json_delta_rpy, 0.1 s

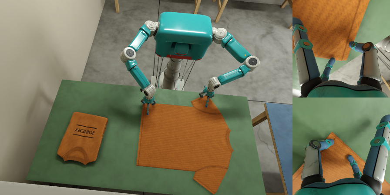R 534 -223 18, -1 1 -100, -1 100 1, 51, tips 0 -32 123, 96 0 109, 0 32 123, -96 0 109. L 420 243 22, 1 0 -100, 0 -100 0, 52, tips 0 33 123, 95 0 109, 0 -32 123, -95 0 109. Base. Camera 1189 -224 1353, -47 -1 -88, -10 99 3

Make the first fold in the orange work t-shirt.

{"right": {"position": {"x": -0.1, "y": 0.1, "z": -1.1}}, "left": {"position": {"x": 0.0, "y": 0.0, "z": -0.6}}}
